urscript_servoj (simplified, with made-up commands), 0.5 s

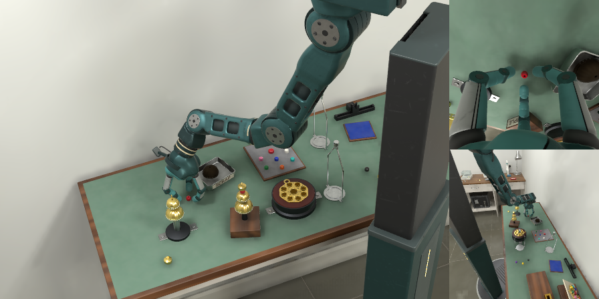R joints -1 16 63 38 -62 108, 497 65 845, 0 0 -100, -52 -86 0, 36, tips 0 -27 152, 23 13 152, -23 13 152. Torso joints 842. Base. Camera -451 1084 2179, 47 -60 -65, -82 -56 -8
servoj([-0.0136, 0.2858, 1.0967, 0.6684, -1.0739, 1.8927])
rq_move(192)
set_thumb([0.000, -0.027, 0.152])
set_index([0.023, 0.013, 0.152])
set_middle([-0.023, 0.013, 0.152])
set_torso([0.842])
set_base([0.000, 0.000, 0.0000])

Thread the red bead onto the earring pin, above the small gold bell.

servoj([-0.0139, 0.2970, 1.0405, 0.6850, -1.0376, 1.8592])
rq_move(216)
set_thumb([0.000, -0.020, 0.152])
set_index([0.015, 0.009, 0.152])
set_middle([-0.018, 0.010, 0.152])
set_base([0.000, 0.000, -0.0001])
